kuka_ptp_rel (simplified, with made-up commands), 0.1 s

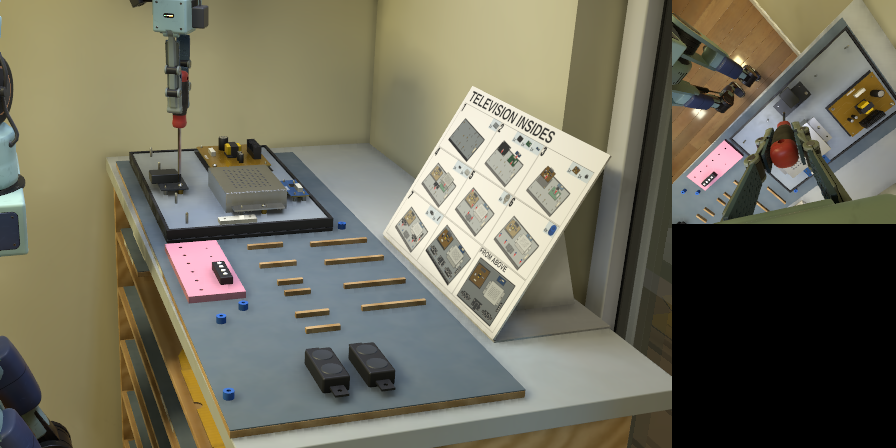R joints -62 11 -34 111 7 60 -126, 380 218 211, 0 0 -100, 48 88 0, 30. Torso joints 397. Base. Camera 57 -1533 644, 32 88 -35, 95 -32 4

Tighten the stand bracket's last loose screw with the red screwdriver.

PTP_REL {A1 0.04, A2 0.06, A3 0.01, A4 0.15, A5 0.04, A6 -0.19, A7 -0.06}
GRIP(16.3)
